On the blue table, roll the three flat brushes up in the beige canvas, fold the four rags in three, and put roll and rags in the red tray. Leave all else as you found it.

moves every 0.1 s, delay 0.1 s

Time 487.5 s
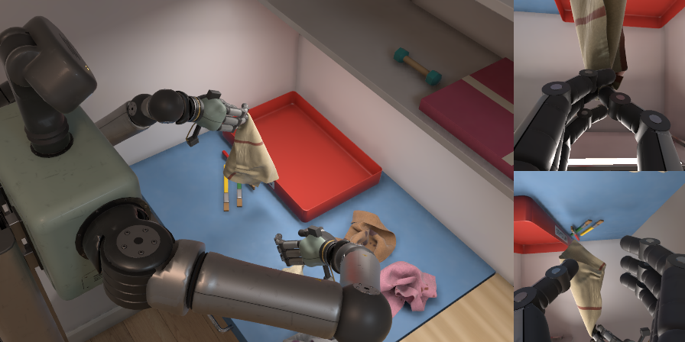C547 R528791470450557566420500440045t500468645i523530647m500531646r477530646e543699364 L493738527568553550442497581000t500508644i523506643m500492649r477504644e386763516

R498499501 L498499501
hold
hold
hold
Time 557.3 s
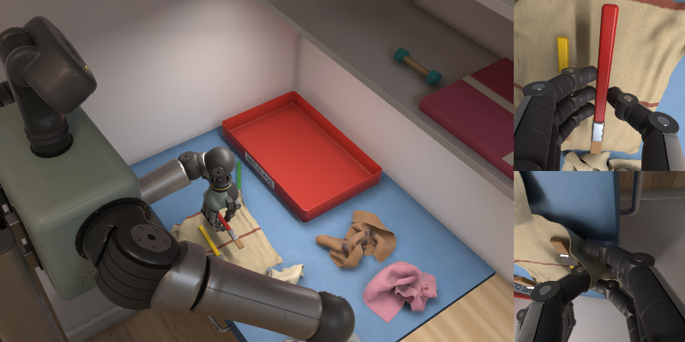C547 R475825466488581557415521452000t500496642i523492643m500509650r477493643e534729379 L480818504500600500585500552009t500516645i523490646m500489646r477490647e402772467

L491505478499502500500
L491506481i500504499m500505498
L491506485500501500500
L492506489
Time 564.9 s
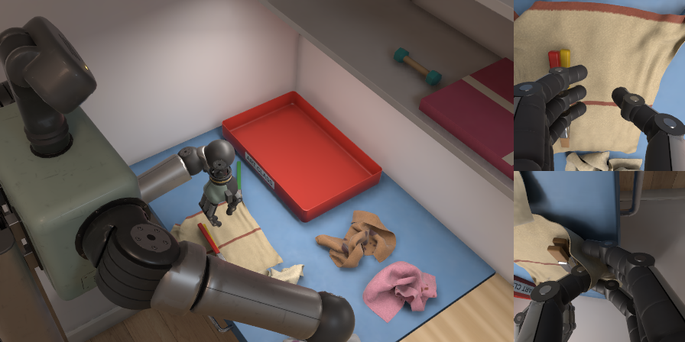C547 R475825466488581557415521452000t500496642i523492643m500509650r477493643e534729379 L482817514500600499588501548027t500523645i523479647m500478647r477479647e408771471

L505500528501505500500
L505500529500505499500
L504500529500505499500
L504501528500505500500
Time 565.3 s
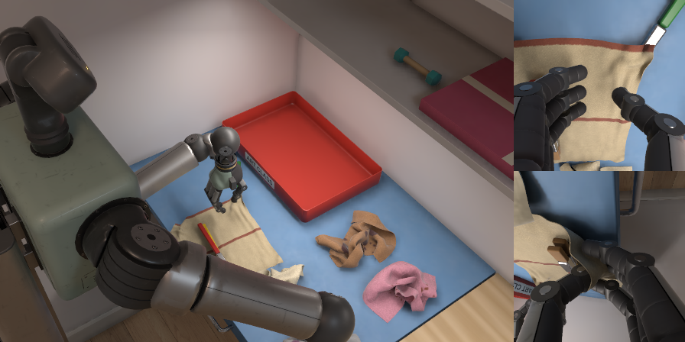C547 R475825466488581557415521452000t500496642i523492643m500509650r477493643e534729379 L484817527500600500591500541027t500523645i523479647m500478647r477479647e414770479

L505501528500505500500
L505501528500506500500e516492524
L506501528500508500500e517490526
L506502527500511499500e514489529
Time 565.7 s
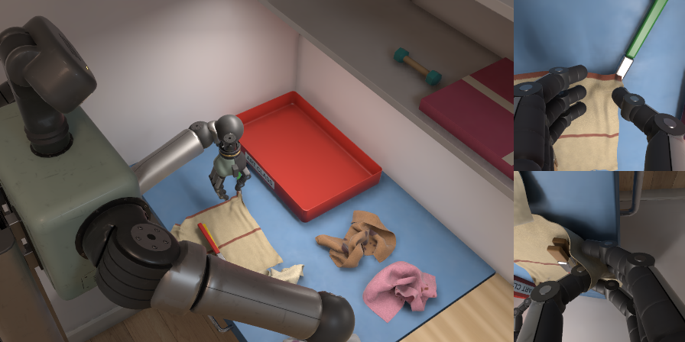C547 R475825466488581557415521452000t500496642i523492643m500509650r477493643e534729379 L487818539500600499595501532027t500523645i523479647m500478647r477479647e420766489

L506504527501513499500e511487534
L507506525501514499500e510485538
L505506521500511500500e507485535
L503504515499508500500e504487527
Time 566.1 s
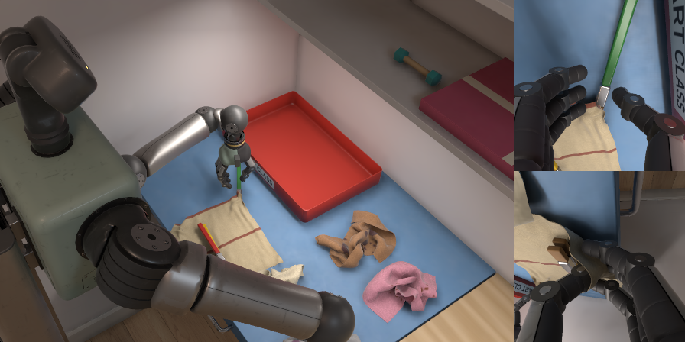C547 R475825466488581557415521452000t500496642i523492643m500509650r477493643e534729379 L490820551500600500599500514027t500523645i523479647m500478647r477479647e424761503

L501501507e502492516
hold
hold
hold
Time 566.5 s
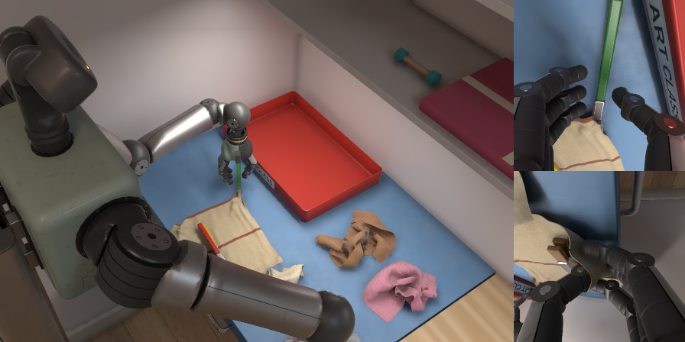C547 R475825467488581557415521452000t500496642i523492643m500509650r477493643e534729379 L490821554500600500600500509027t500523645i523479647m500478647r477479647e424759506

hold
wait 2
L500499499
hold
hold
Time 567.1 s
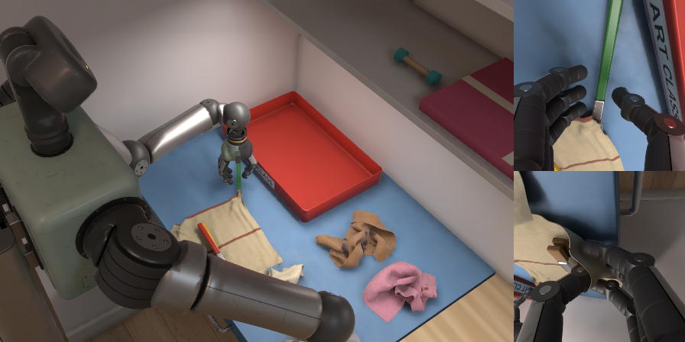C547 R475825467488581557415521452000t500496642i523492643m500509650r477493643e534729379 L491821553500600499600500509027t500523645i523479647m500478647r477479647e424759506

hold
L499500499500501500500
L499501499
L499502499e499497508
L499504499e498496510
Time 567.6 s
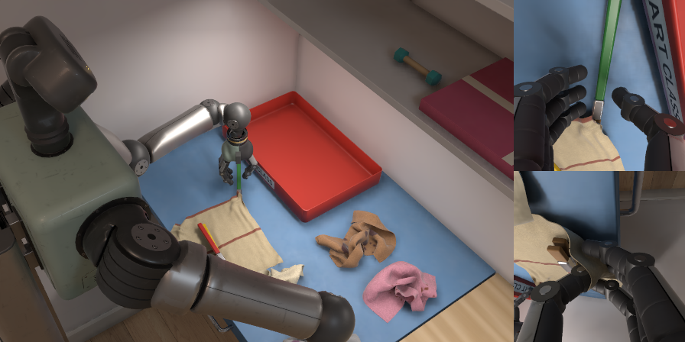C547 R475825467488581557415521452000t500496642i523492643m500509650r477493643e534729379 L491822553500600499600500508027t500523645i523479647m500478647r477479647e424759507

L500504500501501500500e498497510
L500505500e498497509
L500504500e498497508
L499504500e498496508
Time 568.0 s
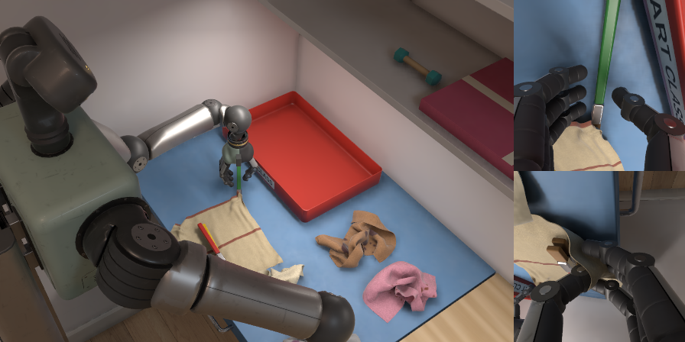C547 R475825467488581557415521452000t500496642i523492643m500509650r477493643e534729379 L491825553499600500600500507027t500523645i523479647m500478647r477479647e423758510

L499504499500501499500e499497508
L499504499e499497508
L499504500500501500500
L500504500
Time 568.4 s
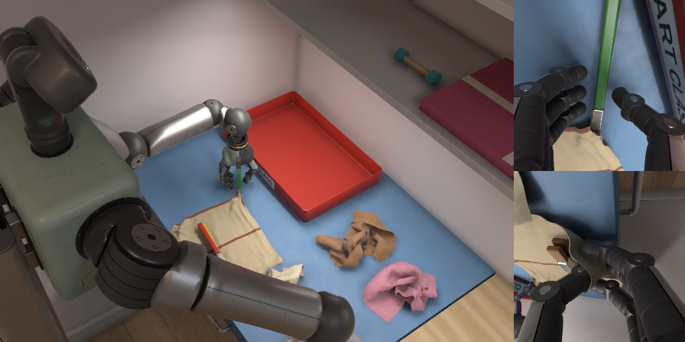C547 R475825467488581557415521452000t500496642i523492643m500509650r477493643e534729379 L491827553500600500600500506027t500523645i523479647m500478647r477479647e422757513

L500503499
L499501499
hold
hold
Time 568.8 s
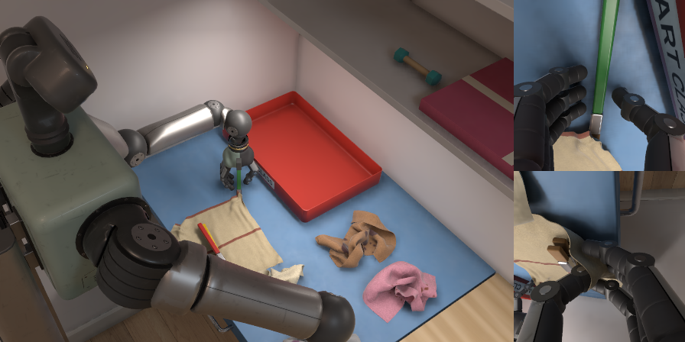C547 R475825467488581557415521452000t500496642i523492643m500509650r477493643e534729379 L491828553500600500600500506027t500523645i523479647m500478647r477479647e421757514

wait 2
Lt500497500i500503500m500502500r500503500
Lt500494500i500506500m500505500r500506500
Li500506500m500505500
Lt500494500i500507500m500505500r500506500
Lt500494500i500507500m500505500r500506500
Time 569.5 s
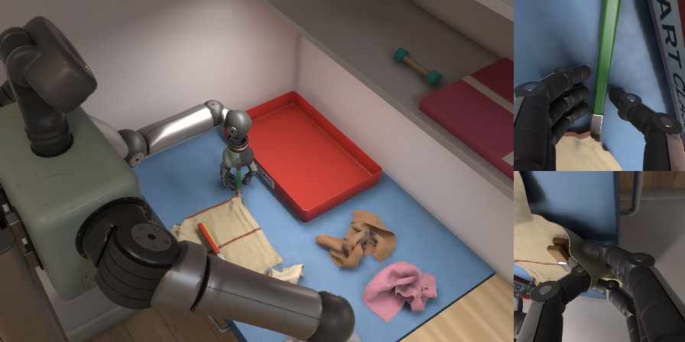C547 R475825467488581557415521452000t500496642i523492643m500509650r477493643e534729379 L491828553500600500600500506018t500518645i523484647m500482647r477484647e421757514

Lt500494500i500507500m500505500r500506500
Lt500499500i500507500m500505500r500506500
Li500502499m500505500r500501499
Lm500506500
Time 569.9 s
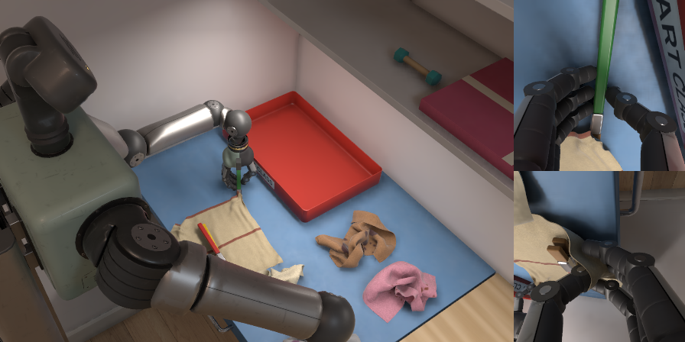C547 R475825466488581557415521452000t500496642i523492643m500509650r477493643e534729379 L491828554500600500600500506011t500516646i523489648m500488647r477488648e421757514

Lt500497499i500503499m500501500r500503499
Lt500494498i500506499m500502499r500505499
Lt500491497i500507498m500503498r500507498
Lt500489495i500507497m500505497
hold
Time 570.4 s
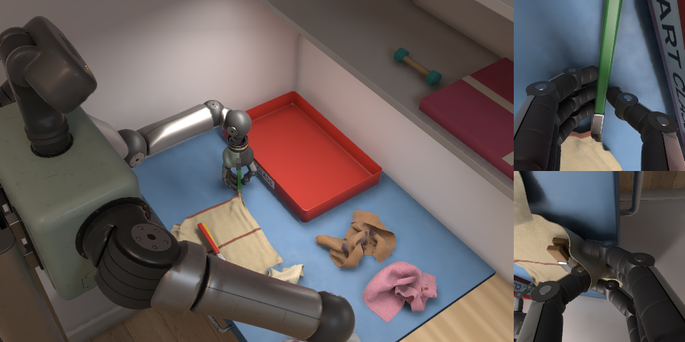C547 R475825467488581557415521452000t500496642i523492643m500509650r477493643e534729379 L491828553500600500600500506009t500516646i523490648m500489647r477489647e421757514

Lt500489496m500504498r500506498
hold
hold
hold
Le502493510
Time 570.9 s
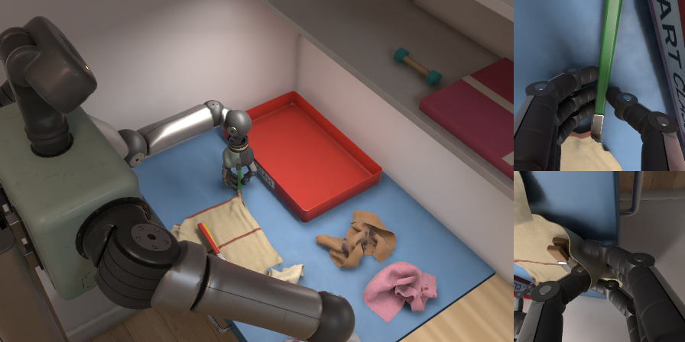C547 R475825467488581557415521452000t500496642i523492643m500509650r477493643e534729379 L491828553500600500600500506009t500516645i523490647m500489646r477489647e421757514

Le502488517
L499499500e502486519
Le502486519
Le502485518
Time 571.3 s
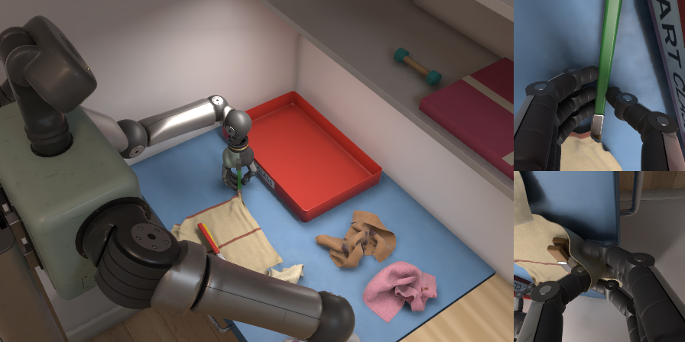C547 R475825467488581557415521452000t500496642i523492643m500509650r477493643e534729379 L491828553500600501600500505009t500516645i523490647m500489646r477489647e421752521

L499499500e502485517
Le502485517
Le502486516
L499499500e503485514
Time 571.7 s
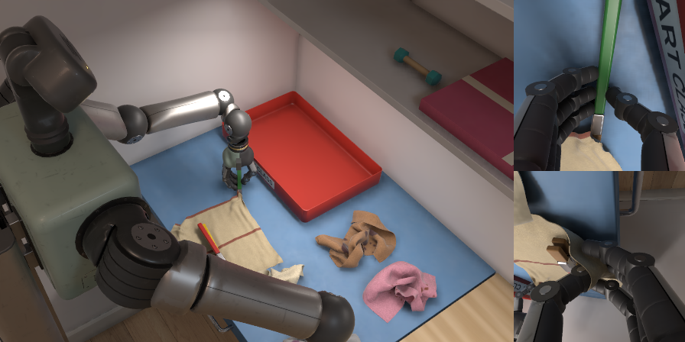C547 R475825466488581557415521452000t500496642i523492643m500509650r477493643e534729379 L492828553500600500600500505009t500516645i523490647m500489646r477489647e421746528

Le503485513
L499498500e503485513
Le504485512
Le504485510
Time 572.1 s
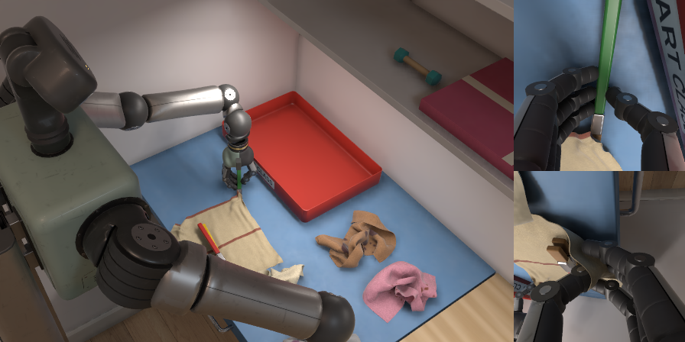C547 R475825467488581557415521452000t500496642i523492643m500509650r477493643e534729379 L491828553500600500600500505009t500516645i523490647m500489646r477489647e422740534

Le505484510
Le505484509
L500498500e506484508
Le506484507
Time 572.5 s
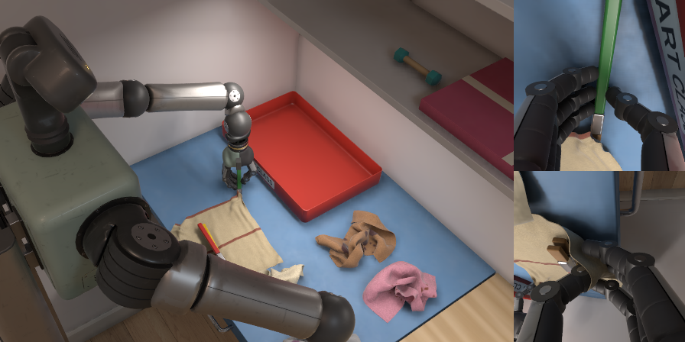C547 R475825467488581557415521452000t500496642i523492643m500509650r477493643e534729379 L491828553500600500600500505009t500516645i523490647m500489646r477489647e423734538

Le507484507
Le507484506
Le507484505
L500498500500499499500e508483505
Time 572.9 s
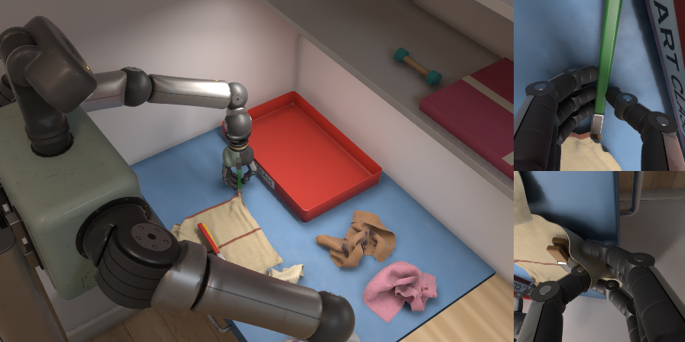C547 R475825467488581557415521452000t500496642i523492643m500509650r477493643e534729379 L491828553500600500600500505009t500516645i523490647m500489646r477489647e425727541

Le509482505
L500498499501500500500e510483503
Le510484502
Le511484501
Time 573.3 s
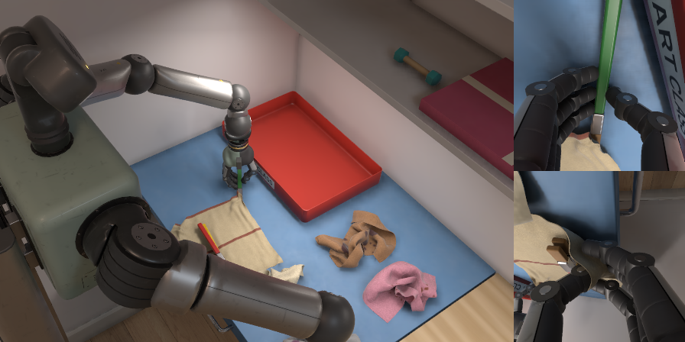C547 R475825467488581557415521452000t500496642i523492643m500509650r477493643e534729379 L491828553500600501600500506009t500516645i523490647m500489646r477489647e428719544

Le511484500
L499499500500498500500
L498499500500496500500
L495498501499493500500
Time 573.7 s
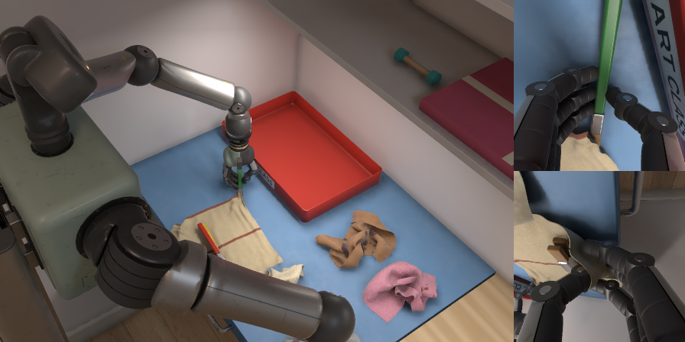C547 R475825467488581557415521452000t500496642i523492643m500509650r477493643e534729379 L491828553500600501600500508009t500516645i523490647m500489646r477489647e430715544

L495497501499491499500
L495498501500490499500
L495498501500489500500
L496497500500489500500
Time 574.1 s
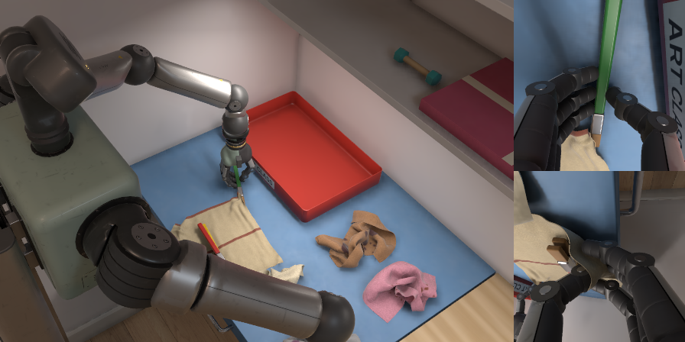C547 R475825467488581557415521452000t500496642i523492643m500509650r477493643e534729379 L489828554500600500597500523009t500516645i523490647m500489646r477489647e427716546

L497497499500489500500
L496497499500489500500
L496496500500489500500
L496496499500490500500
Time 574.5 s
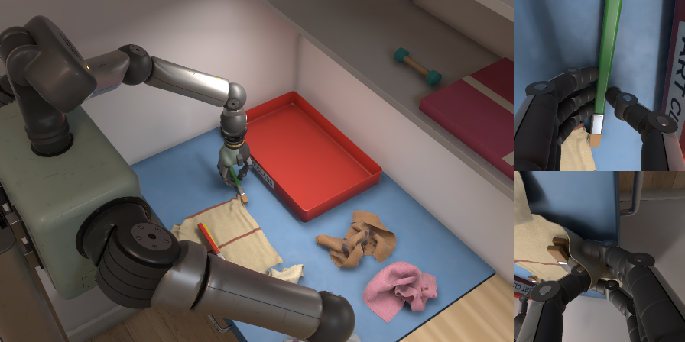C547 R475825467488581557415521452000t500496642i523492643m500509650r477493643e534729379 L488827554500600500592500539009t500516645i523490647m500489646r477489647e425716547

L496496498500490500500e500497501
L497493496500492500500e500496502
L498489494
L499486490500498500500
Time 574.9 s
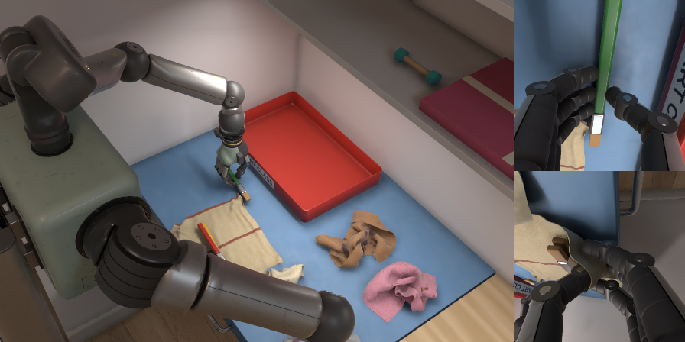C547 R475825467488581557415521452000t500496642i523492643m500509650r477493643e534729379 L487824553500600500587500549009t500516645i523490647m500489646r477489647e423714548

L499484487500498500500
L500485484500498500500
L500487483500498500500
L500491482e504495500
